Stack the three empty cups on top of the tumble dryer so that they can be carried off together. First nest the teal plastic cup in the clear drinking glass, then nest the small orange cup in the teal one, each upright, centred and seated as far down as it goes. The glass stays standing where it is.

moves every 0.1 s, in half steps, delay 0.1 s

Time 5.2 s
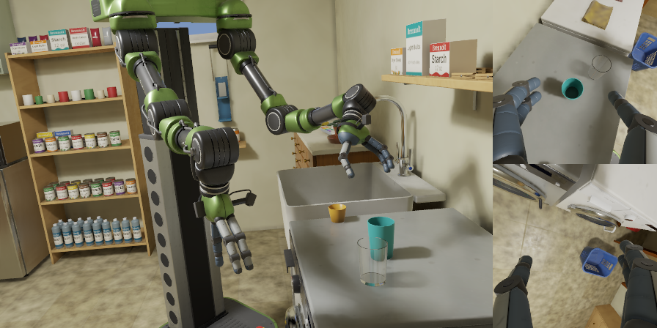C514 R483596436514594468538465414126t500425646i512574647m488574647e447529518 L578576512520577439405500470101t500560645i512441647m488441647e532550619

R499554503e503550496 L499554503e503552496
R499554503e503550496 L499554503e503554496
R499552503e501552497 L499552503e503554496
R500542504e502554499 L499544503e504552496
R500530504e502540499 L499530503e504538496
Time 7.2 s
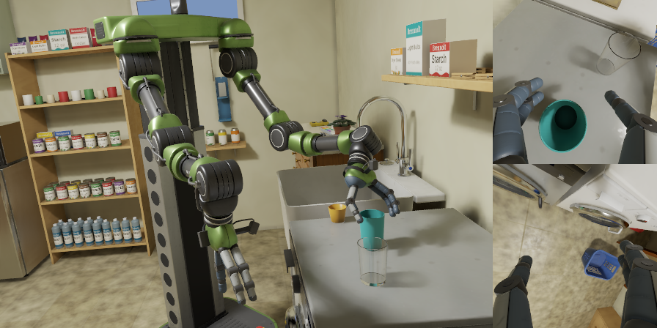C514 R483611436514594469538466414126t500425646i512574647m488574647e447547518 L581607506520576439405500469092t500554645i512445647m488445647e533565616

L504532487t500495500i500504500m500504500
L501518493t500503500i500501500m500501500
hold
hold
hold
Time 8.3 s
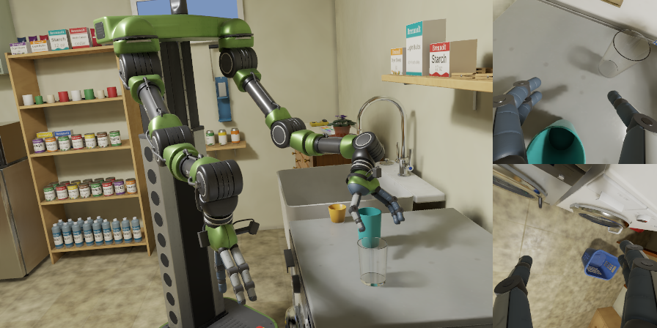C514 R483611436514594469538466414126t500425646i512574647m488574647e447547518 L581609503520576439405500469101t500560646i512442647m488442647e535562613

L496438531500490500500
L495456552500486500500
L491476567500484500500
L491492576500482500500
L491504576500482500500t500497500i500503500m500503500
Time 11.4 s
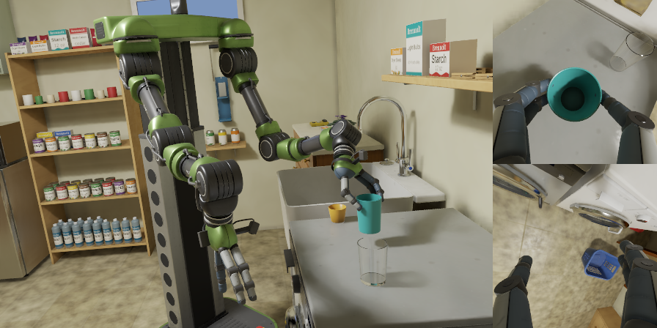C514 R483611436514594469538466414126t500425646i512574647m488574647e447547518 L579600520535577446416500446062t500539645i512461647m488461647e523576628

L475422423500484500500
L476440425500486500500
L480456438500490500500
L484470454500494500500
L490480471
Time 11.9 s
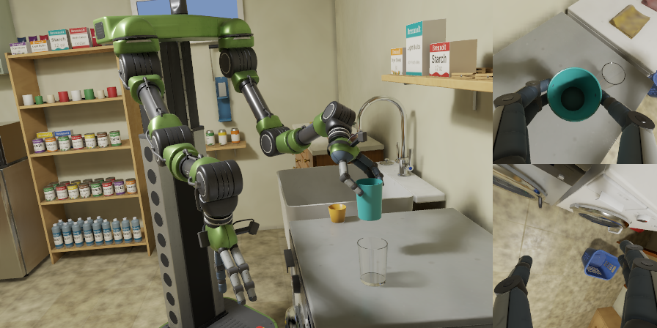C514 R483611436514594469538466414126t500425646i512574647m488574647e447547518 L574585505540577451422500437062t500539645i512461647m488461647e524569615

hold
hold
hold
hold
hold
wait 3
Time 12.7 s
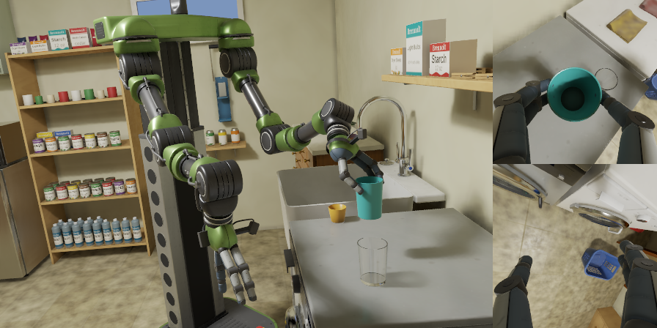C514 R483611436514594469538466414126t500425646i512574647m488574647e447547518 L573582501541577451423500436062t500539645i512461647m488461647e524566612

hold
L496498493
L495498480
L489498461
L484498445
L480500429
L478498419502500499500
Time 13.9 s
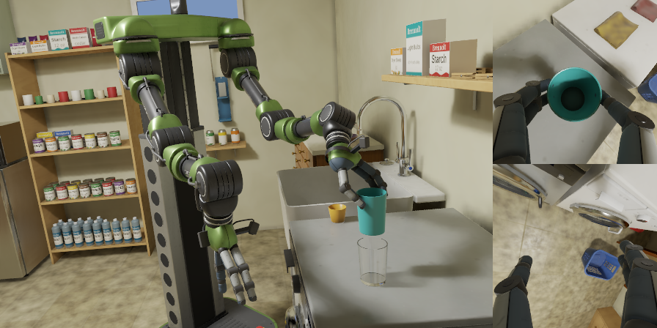C514 R483611436514594469538466414126t500425646i512574647m488574647e447547518 L568583479541578452423501436062t500539645i512461647m488461647e525550595

L491514478
hold
hold
hold
L500498504
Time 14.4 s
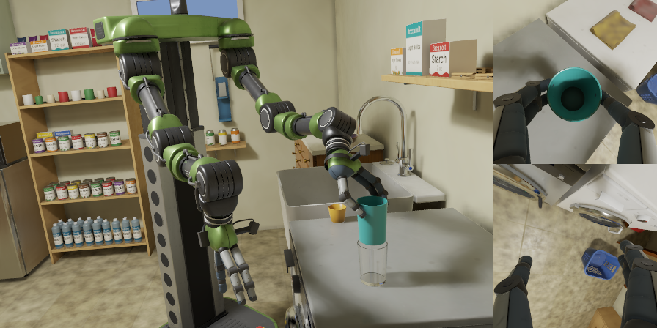C514 R483611436514594469538466414126t500425646i512574647m488574647e447547518 L566586472541578452423501436062t500539645i512461647m488461647e524543591

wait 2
L500498504
L498502505
L498506505
L498510505
L498510505
L497512504
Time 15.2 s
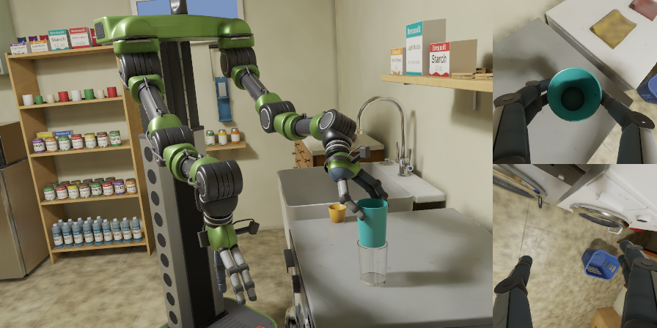C514 R483611436514594469538466414126t500425646i512574647m488574647e447547518 L566588472541578452423501436062t500539645i512461647m488461647e524543591

L498512505
L500512504
L500510504
L500510504
L498510505
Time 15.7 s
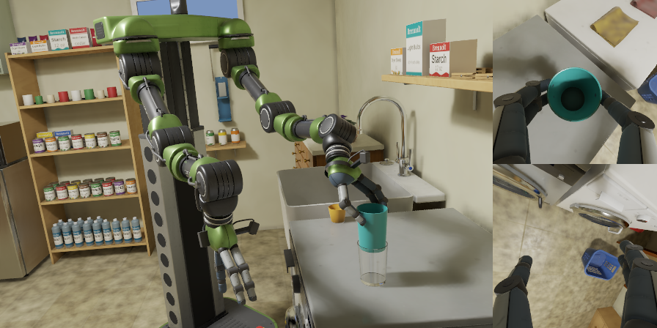C514 R483611436514594469538466414126t500425646i512574647m488574647e447547518 L566591472541578452423501436062t500539645i512461647m488461647e524543591

L498510505
L498508505
L500506504
L500504504
L500502504
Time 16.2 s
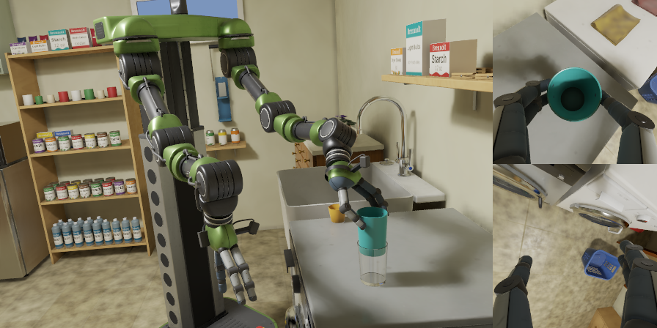C514 R483611436514594469538466414126t500425646i512574647m488574647e447547518 L566593472541578452423501436062t500539645i512461647m488461647e525543591

L498502505
hold
L498502505
hold
L498502505
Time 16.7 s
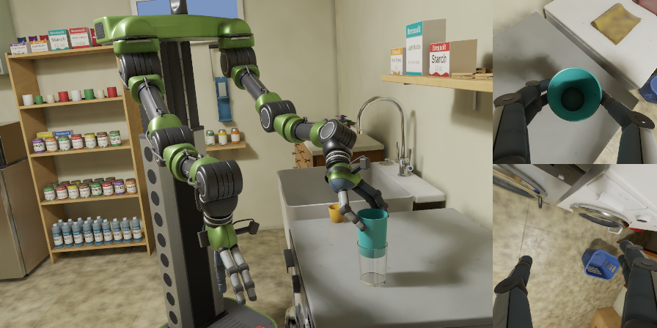C514 R483611436514594469538466414126t500425646i512574647m488574647e447547518 L566594472541578452423501436062t500539645i512461647m488461647e525543590

L498502505
hold
L498504505
hold
L500496504
hold
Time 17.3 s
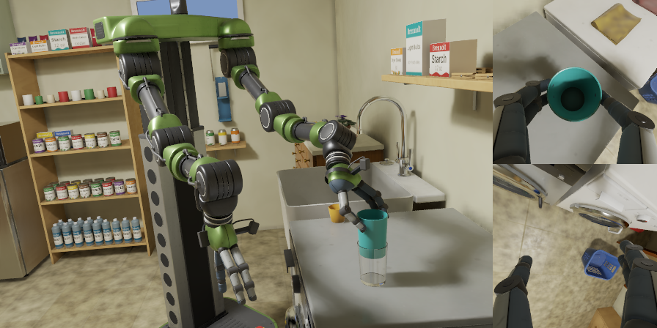C514 R483611436514594469538466414126t500425646i512574647m488574647e447547518 L565595472541578452423501436062t500539645i512461647m488461647e525543590

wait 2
L498498505
hold
Lt500497500i500504500m500504500
Lt500499500i500501500m500501500
Lt500501500i500499500m500499500
Lt500503500i500497500m500497500
Lt500504500i500496500m500496500
Lt500508500i500493500m500493500
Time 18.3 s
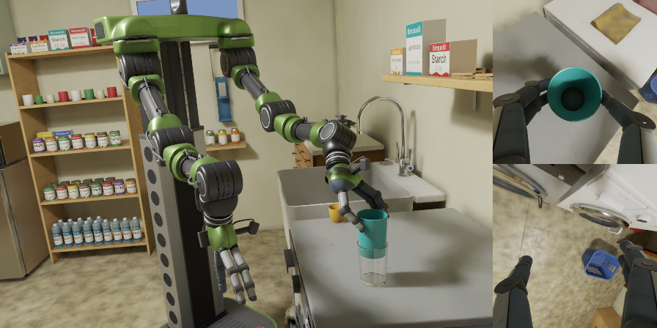C514 R483611436514594469538466414126t500425646i512574647m488574647e447547518 L565595472541578452423501436066t500542645i512459647m488459647e525543590

Lt500510500i500491500m500491500
hold
hold
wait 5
L499496507
hold
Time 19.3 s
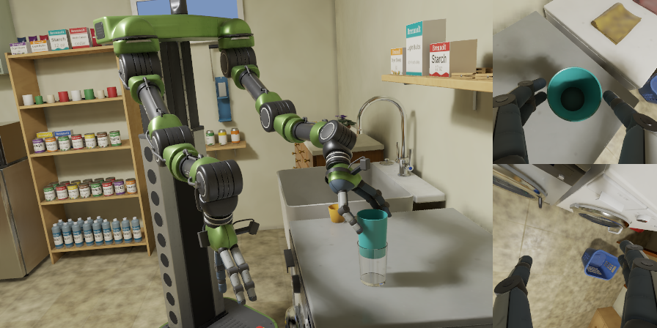C514 R483611436514594469538466414126t500425646i512574647m488574647e447547518 L565595472541578452423501436085t500552645i512450647m488450647e525543590

L499496507
hold
hold
hold
L496482509t500503500i500497500m500497500
L489466514
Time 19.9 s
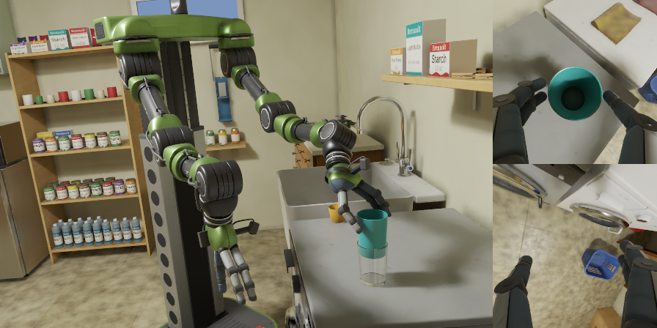C514 R483611436514594469538466414126t500425646i512574647m488574647e447547518 L565594472541578452423501436085t500552645i512450647m488450647e525543591

L483444524
L477430538t500501500
L477434565499498498500
L479452597499496498500
L485482622501494497500
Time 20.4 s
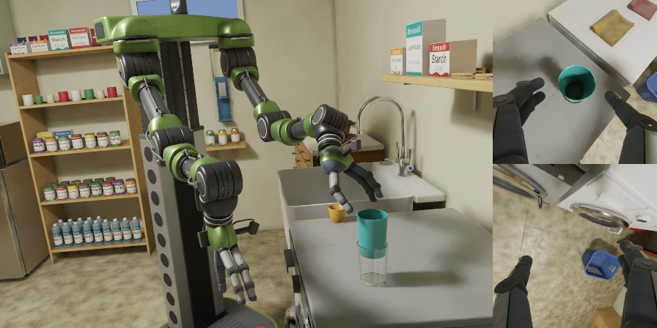C514 R483611436514594469538466414126t500425646i512574647m488574647e447547518 L562583479541578452423501436091t500555645i512447647m488447647e522552596

L493506633504492498500
L497522638504492498500
L499530637503492496500
L499532637503492496500
L499534637503490496500
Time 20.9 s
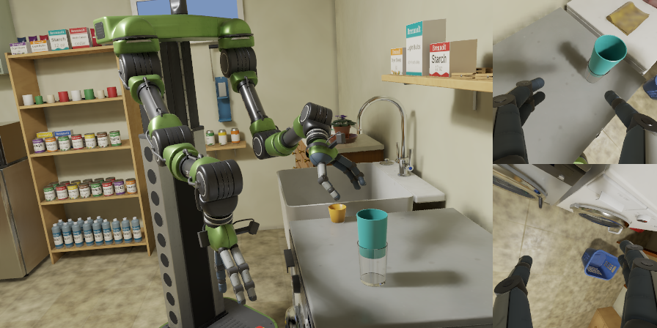C514 R483611436514594469538466414126t500425646i512574647m488574647e447547518 L560585506545577455426503432091t500555645i512447647m488447647e517571615

L501534636503490496500
L501534636503490496500
L501534636504492496500
L501532636504492496500
L498532635504492498500
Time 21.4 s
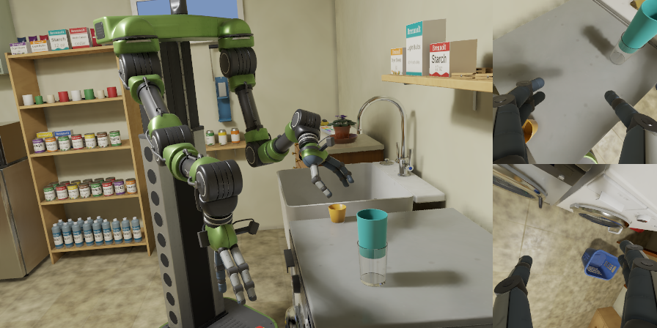C514 R483611436514594469538466414126t500425646i512574647m488574647e447547517 L560592534550577459431507428091t500555645i512447647m488447647e509584637

L498532635504492498500
L499534632503492496500
L499534628503492496500
L500534616
L500530598502494499500
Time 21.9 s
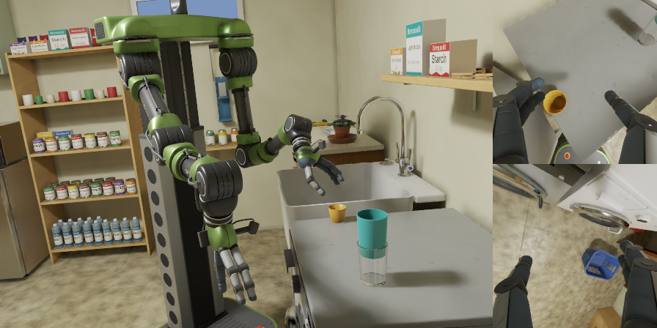C514 R483611436514594469538466414126t500425646i512574647m488574647e447547517 L560599562553576464435509425091t500555645i512447647m488447647e499589660

L499528574502496499500
L498524550
L500516527
L500508513
hold
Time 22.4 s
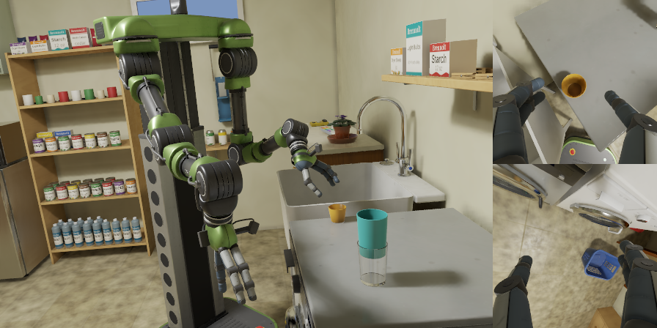C514 R483611436514594469538466414126t500425646i512574647m488574647e447546517 L560604574554577465437510423091t500555645i512447647m488447647e491589671

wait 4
L500500500
hold
hold
hold
L504510498
L511522495t500497500i500503500m500503500
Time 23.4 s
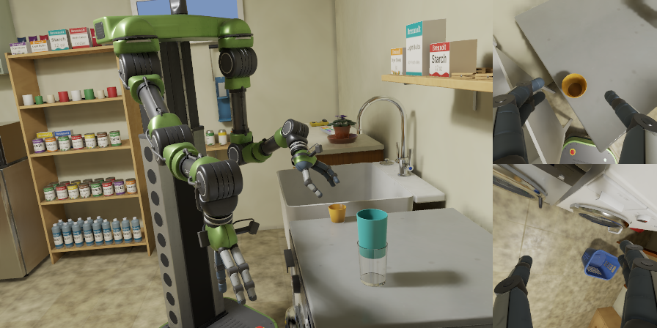C514 R483611436514594469538466414126t500425646i512574647m488574647e447546517 L560605574554577465437510423091t500555645i512447647m488447647e491589671

L518542491t500496500i500502500m500502500
L524556486502500499500i500502500m500502500
L528564484
L530562483t500495500i500504500m500504500
L525552488t500495500
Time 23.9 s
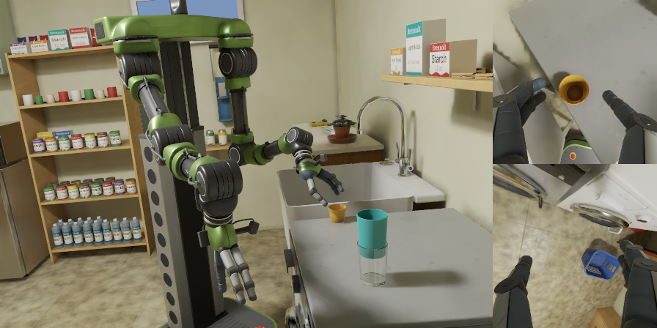C514 R483611436514594469538466414126t500425646i512574647m488574647e447546517 L564613571554577466437511423085t500551645i512449647m488449647e492589670

L518538491i500504500m500504500
Lt500499500i500500499m500500499
L504508500t500496500i500503500m500503500
L501502502t500499500
Lt500496500
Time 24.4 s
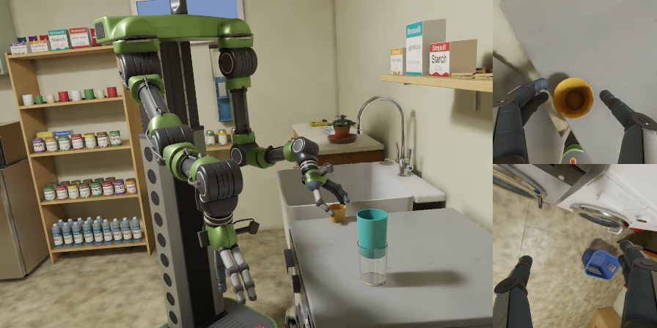C514 R483611436514594469538466414126t500425646i512574647m488574647e447547517 L568621569555577466437511423077t500546645i512452646m488452646e494589668

Lt500501500
hold
Lt500492500i500508500m500508500
Lt500488500i500512500m500512500
Lt500488500i500512500m500512500
Lt500499500i500501500m500501500
Lt500496499i500503499m500504499
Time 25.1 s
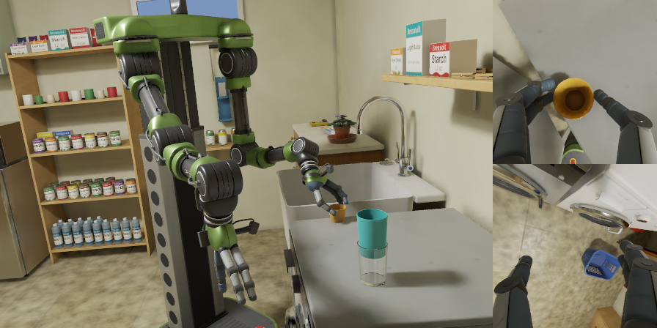C514 R483611436514594469538466414126t500425646i512574647m488574647e447547517 L568621569555577466437511423054t500535646i512464647m488464647e494589668

Lt500496499
L499490503t500495499i500504499
L500474504t500496500m500504500
L499452503499502498500i500502500m500505500
L499428498t500496500
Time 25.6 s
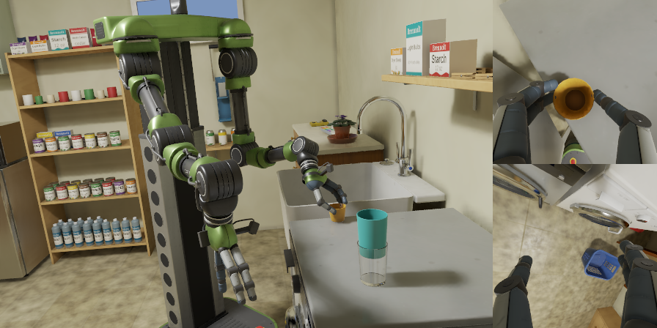C514 R483611436514594469538466414126t500425646i512574647m488574647e447547517 L568620569555577466437511423051t500534645i512467646m488464646e494589668

L499408485500502500500m500506499
L497392468500504500500
L498388447500504500500
L497392428500506500500
L498402411
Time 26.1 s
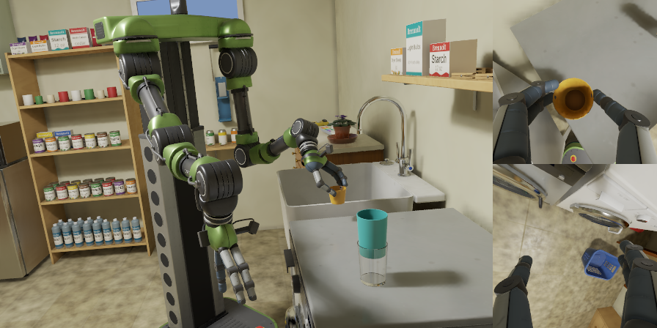C514 R483611436514594469538466414126t500425646i512574647m488574647e447546517 L567604566554576465435511425050t500533645i512468646m488464647e499589661

L498414398500506500500
L497426387498506501500
L497438381498508501500
L495448377498508501500
L496456375500508500500
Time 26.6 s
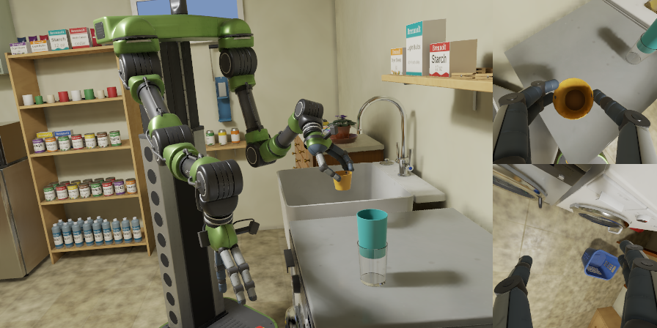C514 R483611436514594469538466414126t500425646i512574647m488574647e447547517 L567584543553576463432511428050t500533645i512468646m488464647e511584640

L497462372500506500500
L496466370500506500500
L496470370498508501500
L497472372
L497474381497506499500
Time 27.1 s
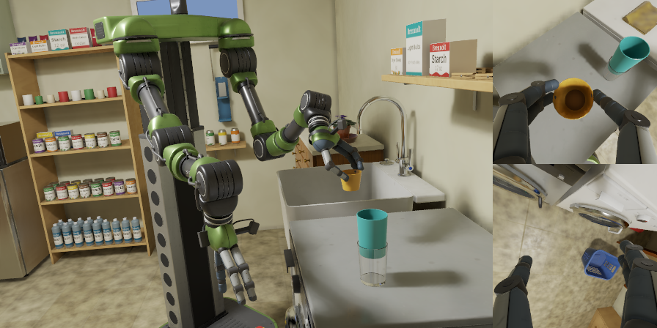C514 R483611436514594469538466414126t500425646i512574647m488574647e447547518 L566576515550577461429511431050t500533645i512468646m488464647e518573618

L497476394
L498480416
L499486440498502501500
L499490462
L500494482500502500500
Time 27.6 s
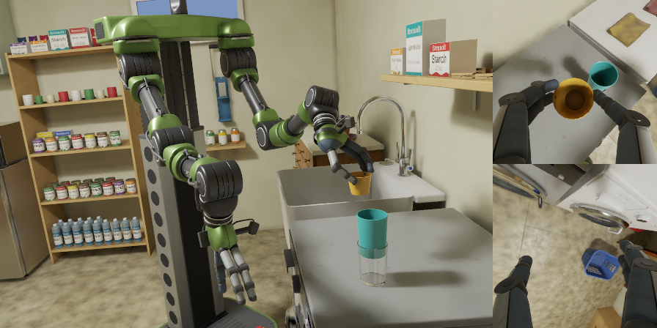C514 R483611436514594469538466414126t500425646i512574647m488574647e447547518 L566572493550576459427511433050t500533645i512468646m488464647e521560603

hold
L501498502
hold
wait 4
L501496506
hold
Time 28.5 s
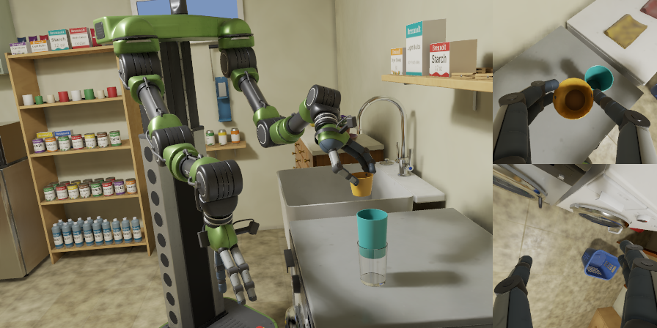C514 R483611436514594469538466414126t500425646i512574647m488574647e447547518 L566572490549577459426511433050t500533645i512468646m488464647e521558601

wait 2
L499498503
hold
L500498496
L500498487
L500500469
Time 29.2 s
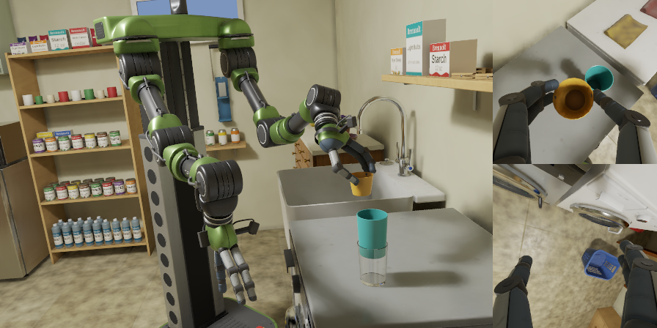C514 R483611436514594469538466414126t500425646i512574647m488574647e447547518 L566572490549577459426511433050t500533645i512468646m488464647e521558601

L499500449
L499502436501500502500
L498502429503500501500
L498508434
L498514443
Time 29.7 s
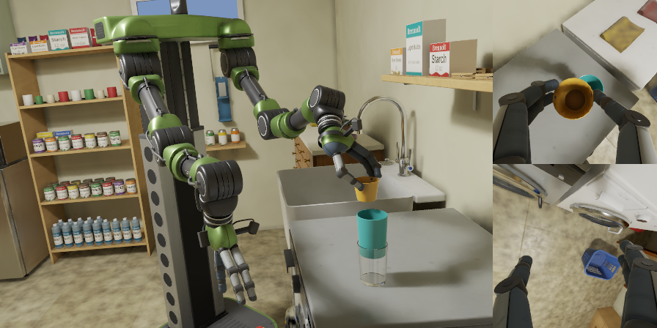C514 R483611436514594469538466414126t500425646i512574647m488574647e447547518 L566572479549577459426512433050t500533645i512468646m488464647e522548593

L500520460
L500524478
L498528492
L499530498
L499530503
